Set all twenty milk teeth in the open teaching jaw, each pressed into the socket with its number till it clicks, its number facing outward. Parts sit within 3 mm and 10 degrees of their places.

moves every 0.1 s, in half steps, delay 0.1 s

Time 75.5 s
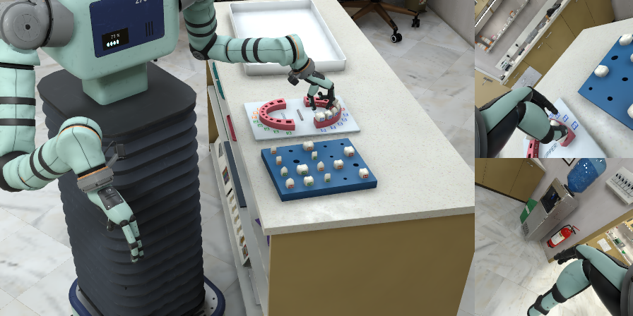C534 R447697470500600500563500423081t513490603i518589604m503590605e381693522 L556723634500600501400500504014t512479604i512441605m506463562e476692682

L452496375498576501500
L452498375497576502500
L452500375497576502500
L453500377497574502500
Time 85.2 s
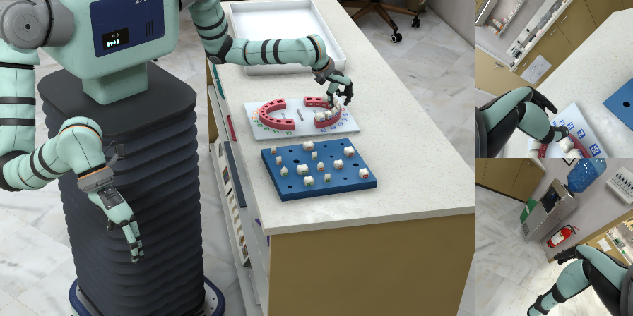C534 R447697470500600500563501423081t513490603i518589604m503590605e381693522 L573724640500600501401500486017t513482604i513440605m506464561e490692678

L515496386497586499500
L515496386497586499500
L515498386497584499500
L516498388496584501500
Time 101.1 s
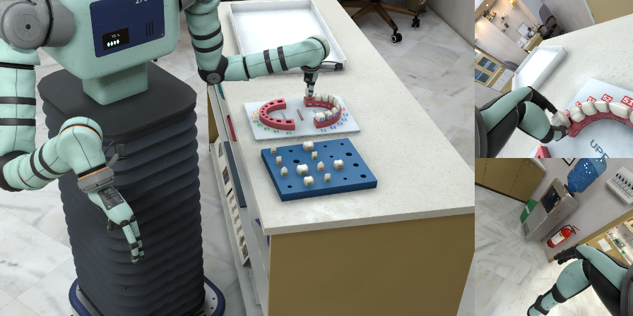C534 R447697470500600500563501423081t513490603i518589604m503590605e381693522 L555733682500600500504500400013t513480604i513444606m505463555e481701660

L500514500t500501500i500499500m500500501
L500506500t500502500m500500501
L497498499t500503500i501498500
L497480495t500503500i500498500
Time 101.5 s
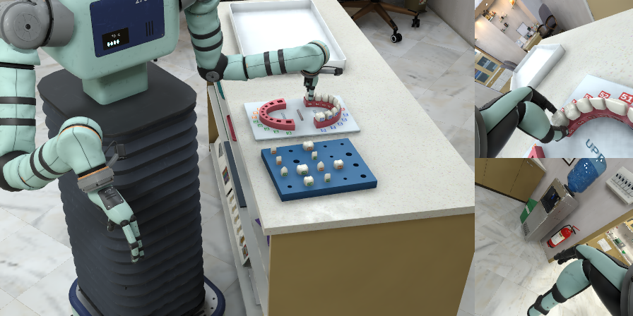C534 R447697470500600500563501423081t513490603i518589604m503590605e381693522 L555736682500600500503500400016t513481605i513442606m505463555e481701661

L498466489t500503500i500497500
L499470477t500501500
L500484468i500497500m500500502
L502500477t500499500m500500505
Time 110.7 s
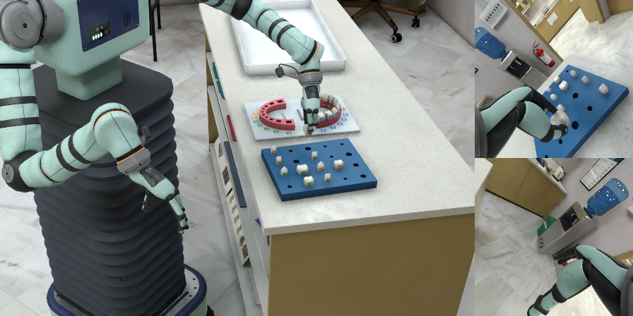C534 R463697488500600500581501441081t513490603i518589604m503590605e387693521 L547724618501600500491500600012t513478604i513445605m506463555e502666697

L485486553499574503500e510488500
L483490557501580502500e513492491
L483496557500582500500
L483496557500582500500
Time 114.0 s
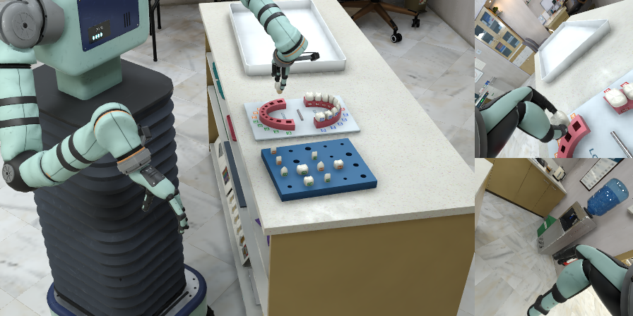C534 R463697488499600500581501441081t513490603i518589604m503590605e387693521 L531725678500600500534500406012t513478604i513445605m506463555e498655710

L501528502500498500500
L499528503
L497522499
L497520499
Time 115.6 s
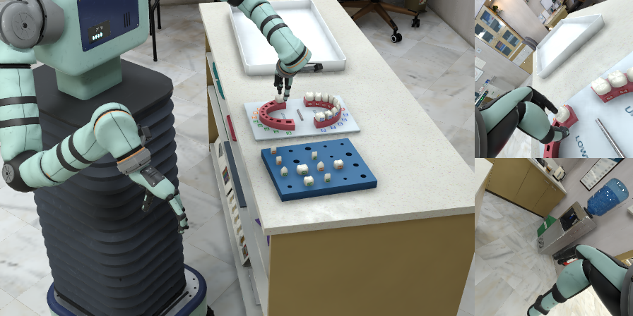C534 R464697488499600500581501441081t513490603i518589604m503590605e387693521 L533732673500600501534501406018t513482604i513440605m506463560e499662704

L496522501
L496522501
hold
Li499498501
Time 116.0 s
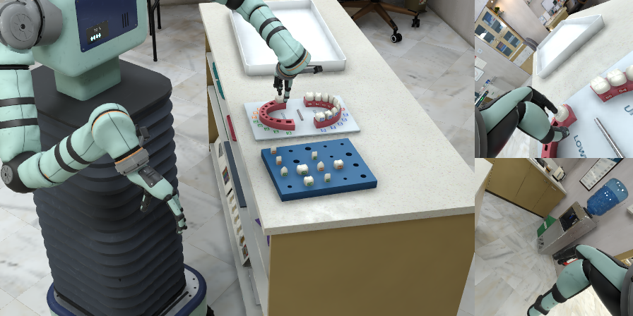C534 R463697487500600500581500441081t513490603i518589604m503590605e387693521 L533732673501600502534502406017t513482604i513441604m506463562e499663703

hold
L497516499t500499500i500499501
L497494499t500496500i500500501
L499470496494496502500t500493499i500504500m500500498
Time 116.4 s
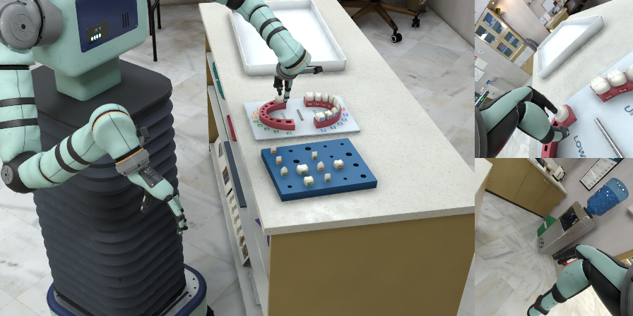C534 R463697487500600500581501441081t513490603i518589604m503590605e387693521 L533732673500600502534502406017t513482604i513441605m506463562e500663704

L506460484496482501500t500493499i500506499m500500497
L509466467497464499500t500502500i499500500m500500501
L517476447499444498500i500498501
L525484433500426500500i500497501m500500502
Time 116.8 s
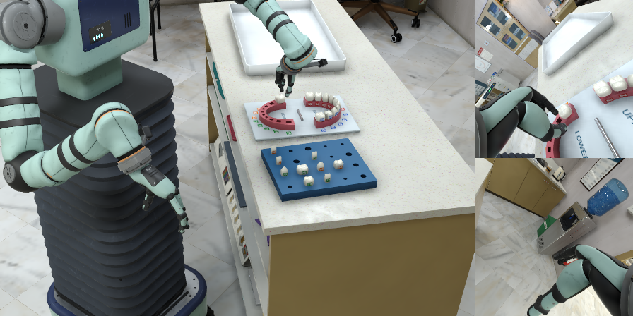C534 R463696488500600500581500441081t513490603i518589604m503590605e387693521 L535726668500600500552500415011t513477604i513443605m506464561e507657699

L529490425500420500500
L530494427500420500500
L527494426500420500500
L527494426499420498500
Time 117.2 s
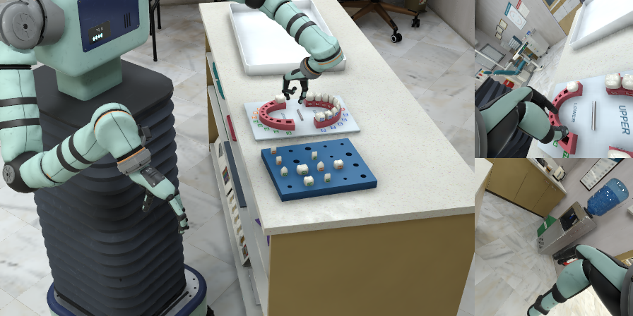C534 R464697488499600500581501441081t513490603i518589604m503590605e387693521 L542725651500600501592501461015t513481604i513441605m506464562e515657685

L527496426499420498500
L527496426499420498500
L527496426499420498500
L527498426499420498500
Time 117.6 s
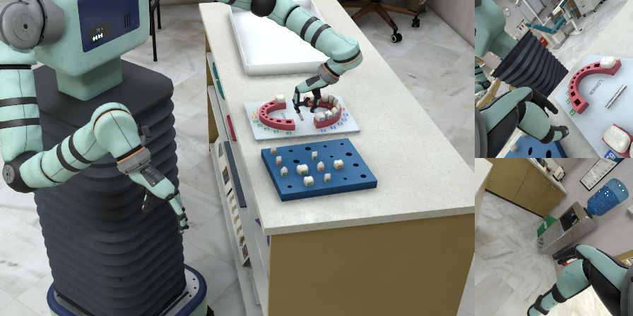C534 R463697488500600500581500441081t513490603i518589604m503590605e387693521 L549724635499600501598501522015t513481604i513441605m506464562e517659676

L528500428499420498500
L528498428498420497500
L527498429498420497500
L527498429501420497500
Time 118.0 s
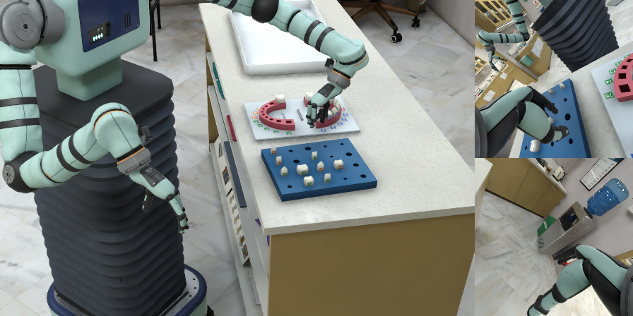C534 R463697488499600500581501441081t513490603i518589604m503590605e387693521 L556724618499600501567500574015t513481604i513441605m506464562e517661673

L528498428501418497500
L528498428498420497500
L525498433498426497500
L520500441499436496500
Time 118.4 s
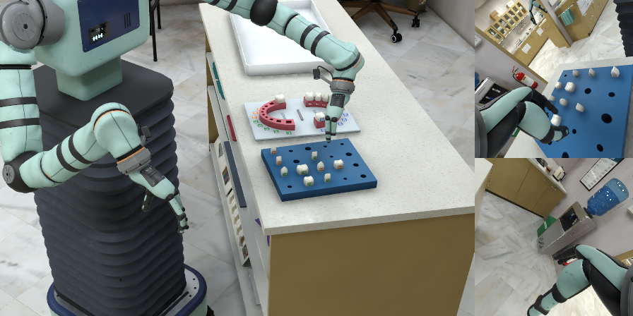C534 R463697488499600500581501441081t513490603i518589604m503590605e387693521 L562724602498600501511499599015t513481604i513441605m506464562e517663671

L514504457499452496500
L510508472498468497500
L503512486498482497500
L498510497
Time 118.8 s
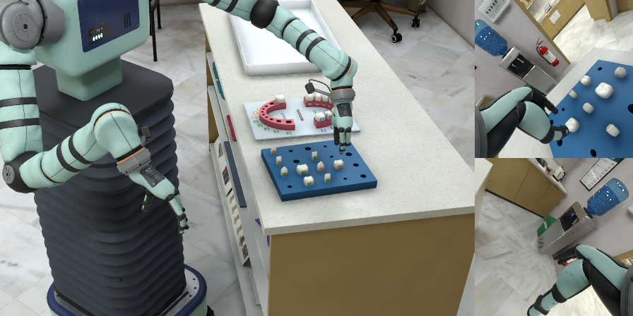C534 R463697488500600500581501441081t513490603i518589604m503590605e387693521 L566726593499600500479500598015t513481604i513441605m506464562e517664669

L498504501
hold
hold
hold
hold
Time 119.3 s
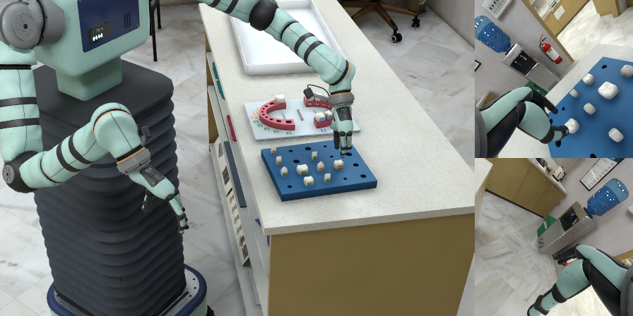C534 R463697488500600500581501441081t513490603i518589604m503590605e387693521 L566728593500600500478500597015t513481604i513441605m506464562e516664669

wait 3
L497516502
L498534504
L497538502
L497534499502500499500t500497500i500503500
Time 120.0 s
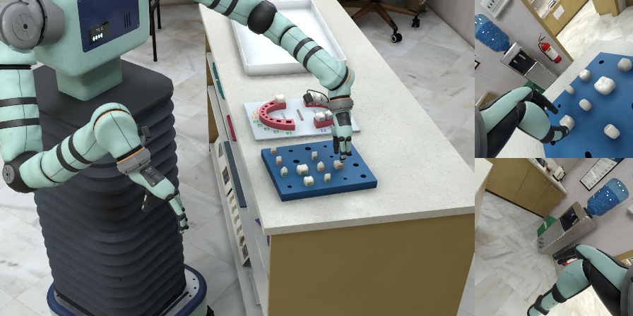C534 R463697488500600500581501441081t513490603i518589604m503590605e387693521 L566734593500600500478500597015t513481604i513441605m506464562e515667666

L497524499t500495500i500505500
L498512501i500505500
L497504502t500496500i500505500
Lt500496500i500506500
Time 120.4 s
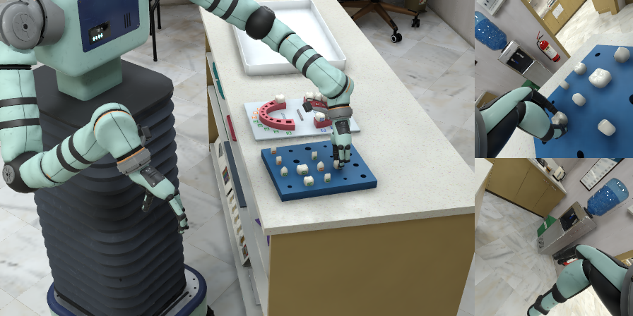C534 R463697488500600500581501441081t513490603i518589604m503590605e387693521 L566738593500600500478500597009t513476604i513445606m506464562e514669664

L498498501t500498500i500503499
Lt500494498i501507497m500500498
L498490501m500500497
L498480501t500492498i501508498
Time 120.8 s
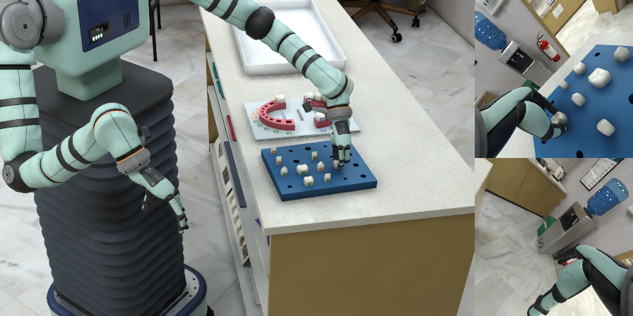C534 R463697488500600500581501441081t513490603i518589604m503590605e387693521 L566738593500600500478500597008t513476604i513447605m506463561e514669664

L498468501m500500497
L497456499m500500497
L498450501
L495450503498502501500m500500497
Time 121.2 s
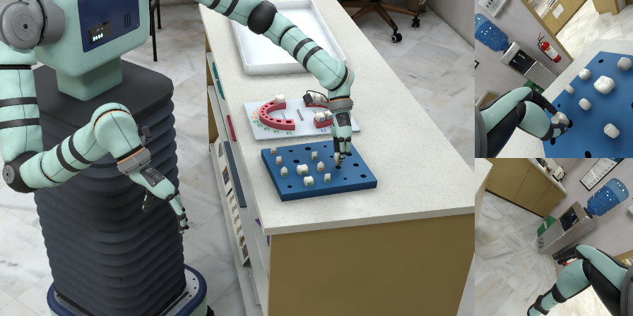C534 R463697488500600500581501441081t513490603i518589604m503590605e387693521 L566729593500600501478500597008t513476604i513447605m506463557e516665668

L488458518498518501500
L480468538500536500500
L469478562500558500500
L460484580501576502500
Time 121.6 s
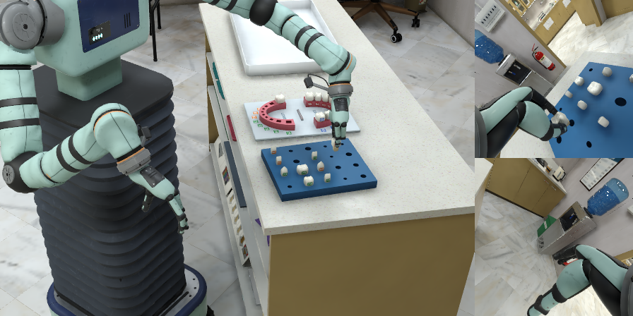C534 R463697488500600500581501441081t513490603i518589604m503590605e387693521 L562723601501600500504500600008t512476604i513447605m506463555e516662675

L456490585499582503500
L456494585499584503500
L454496586501584502500
L454496586501584502500
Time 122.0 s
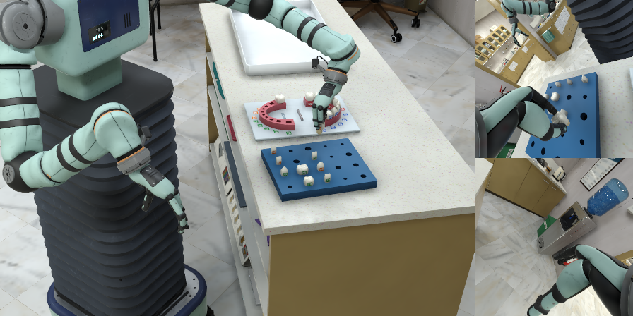C534 R463697488499600500581501441081t513490603i518589604m503590605e387693521 L552721620501600500562499579008t512476604i513447605m506463555e515660682

L454498586501584502500
L456498585501584502500
L456496585501584502500
L454498586502584503500
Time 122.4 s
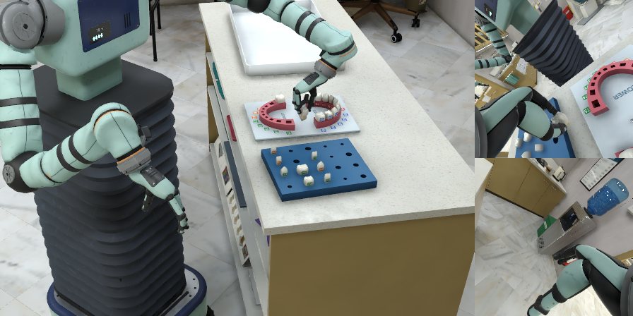C534 R463697488499600500581501441081t513490603i518589604m503590605e387693521 L543721639501600499596499526008t512476604i513447605m506463555e514657688

L454498586502584503500
L454500586501584502500
L454500586501584502500
L454500586503582501500
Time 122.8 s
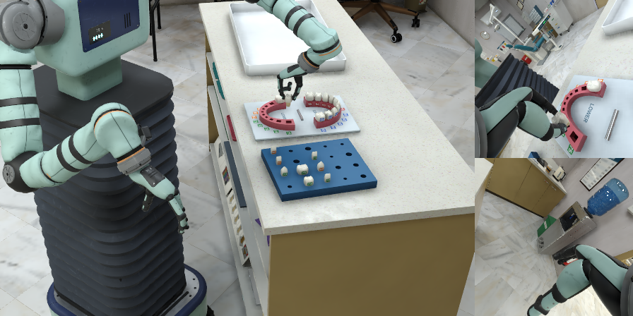C534 R463697488499600500581501441081t513490603i518589604m503590605e387693521 L534722658501600499593499464008t512476604i513447605m506463555e510653697

L457500580501576502500
L462500569501568502500
L471504553501552502500
L480508535501534502500
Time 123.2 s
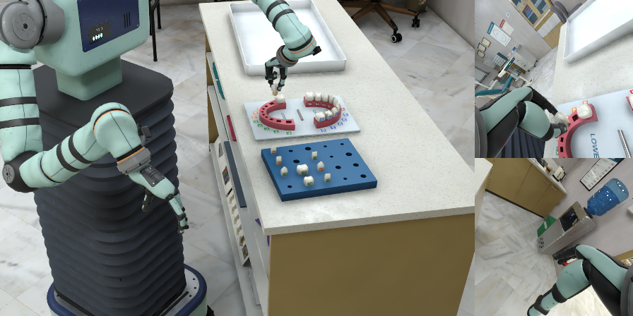C534 R463697488500600500581501441081t513490603i518589604m503590605e387693521 L526722673500600499564499423008t512476604i513447605m506463555e502650708

L490510517503516501500
L496508505
L498504501500500500500
hold
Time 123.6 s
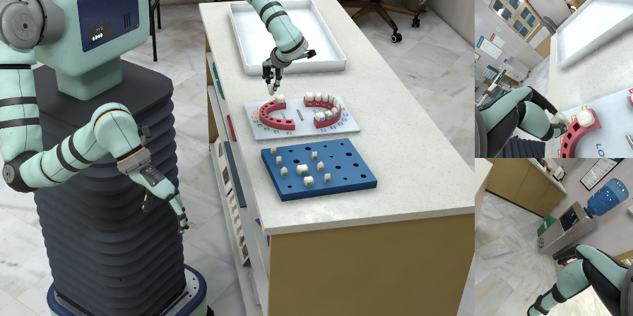C534 R464697488499600500581501441081t513490603i518589604m503590605e387693521 L525725675500600500558500419008t512476604i513447605m506463555e501651709

hold
hold
L497512499
L496528498500498500500
L497528499
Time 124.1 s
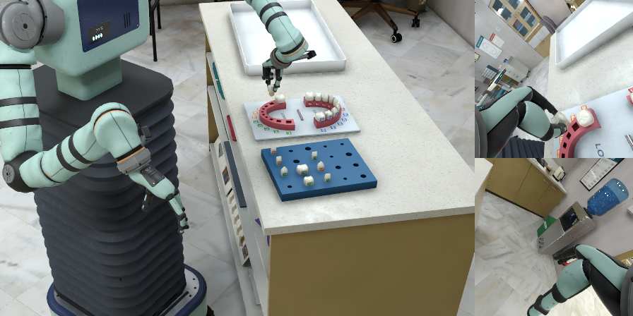C534 R463697488500600500581501441081t513490603i518589604m503590605e387693521 L525727675500600500558500419008t512476604i513447605m506463555e500654708

L497522499t502492498m500499499
L497520499
L497518499t501494499i501506499
L497516499t500498500i500502500m500501500
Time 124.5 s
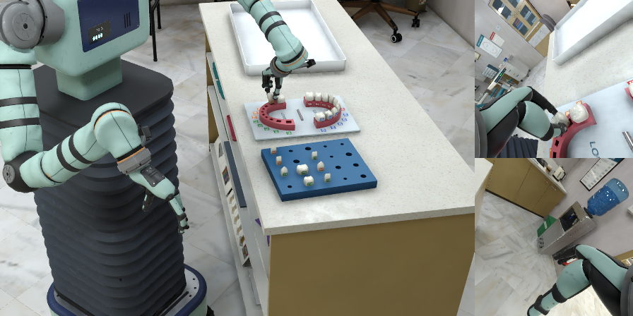C534 R463697488499600500581501441081t513490603i518589604m503590605e387693521 L525733675499600500559500419008t513476604i513447605m506462554e499658707

L497514499t499501500i500499500m500501501
L498508501t499501500
L497498499t499502500i500498500
L499478498t500502500i500497500
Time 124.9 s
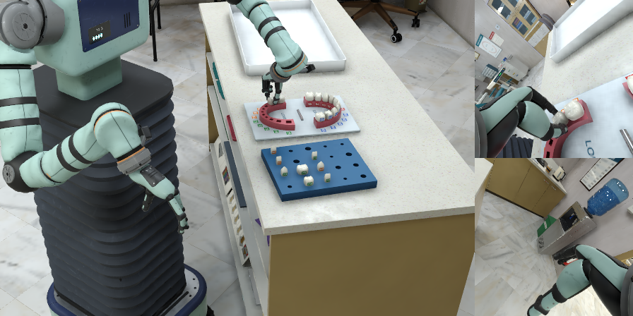C534 R463697488499600500581501441081t513490603i518589604m503590605e387693521 L525736675500600500559500419010t513477605i513446606m506463555e499660706

L503464493t500503500i500497500
L510470483t500502500i500497500m500500502
L516486477t500501500m500500505
L510500483m499500505
